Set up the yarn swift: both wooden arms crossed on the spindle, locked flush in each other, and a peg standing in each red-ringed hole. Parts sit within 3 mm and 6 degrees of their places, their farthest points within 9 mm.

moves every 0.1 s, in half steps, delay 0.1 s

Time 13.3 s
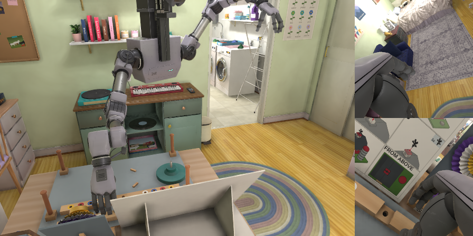C525 R443654402500600500528500404044t515517624i523576625m505577625r487577622l466577609e428611505 L623530583500600500439500580096t515512623i526395624m505394625r484394622l460398603e565497668

hold
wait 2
R500508500
R502520500t500501500i500498500m500498500r500498500l500498500
R502538501t500505500i500495500m500495500r500495500l501495500
R502550501t500508500i499492500m500492500r501491500l502492500
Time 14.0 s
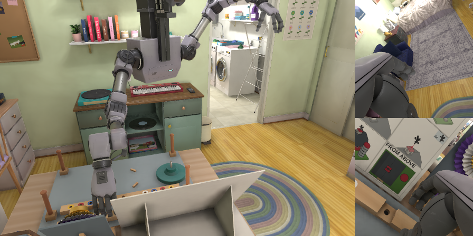C525 R444657402500600500528500404043t515518624i523575625m505576625r487576622l466576609e428611506 L623530583500600500439500580096t515512623i526395624m505394625r484394622l460398603e565497668

R502544501t500511500i499490500m500490500r501490500l502490500
R502528500t500510500i500495500m500490500r500495500l501495500
R502514500t500503500i500501500m500495500r500495500l501495500
Rt500506498i500497499m500500499r500495500l501496500
R501508504502500500500t502519494i499490497m500498498
